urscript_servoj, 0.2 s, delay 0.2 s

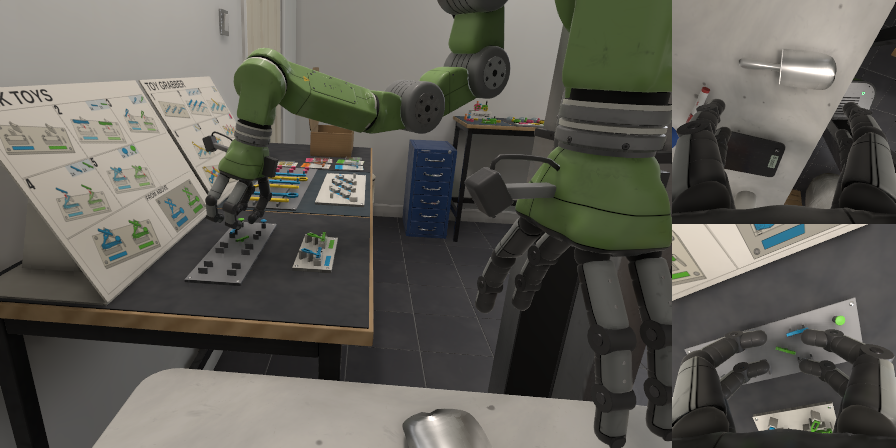R joints -18 -12 67 50 136 115 -79, 541 -72 840, 22 -4 -98, -51 -86 -8, 33, tips 18 -24 131, 18 25 131, -18 24 131, -18 -25 131. L joints 49 -43 91 69 110 159 151, 291 443 917, 0 0 -100, 0 -100 0, 126, tips 18 74 147, 18 -74 147, -18 -74 147, -18 74 147. Torso joints 686. Base. Camera 514 687 1108, -19 -92 -34, -98 19 4
servoj([-0.3205, -0.2124, 1.1727, 0.8726, 2.3743, 2.0022, -1.3819]) # right
rq_move(188) # right
set_thumb([0.018, -0.024, 0.131]) # right
set_index([0.018, 0.025, 0.131]) # right
set_middle([-0.018, 0.024, 0.131]) # right
set_ring([-0.018, -0.025, 0.131]) # right
servoj([0.8633, -0.7563, 1.5920, 1.2009, 1.9266, 2.7737, 2.6340]) # left
rq_move(0) # left
set_thumb([0.018, 0.074, 0.147]) # left
set_index([0.018, -0.074, 0.147]) # left
set_middle([-0.018, -0.074, 0.147]) # left
set_ring([-0.018, 0.074, 0.147]) # left
set_torso([0.686])
set_base([0.000, 0.000, 0.0000])

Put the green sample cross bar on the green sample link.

servoj([-0.3280, -0.0721, 1.1280, 0.7424, 2.2560, 2.1478, -1.1950]) # right
rq_move(189) # right
servoj([0.8652, -0.7583, 1.5937, 1.2010, 1.9269, 2.7741, 2.6321]) # left
set_base([0.000, 0.000, 0.0002])
